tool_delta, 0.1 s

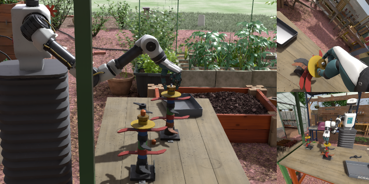R 155 549 1764, 0 100 -1, 99 1 13, 21, tips 15 22 124, 15 72 125, 6 44 64, -9 40 58, -21 40 52. Base. Camera 788, 0 31 95, 100 -1 0

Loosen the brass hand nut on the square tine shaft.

R500500500499501443485t501519496i502481496m500501499r499501499l500501499 B500500500
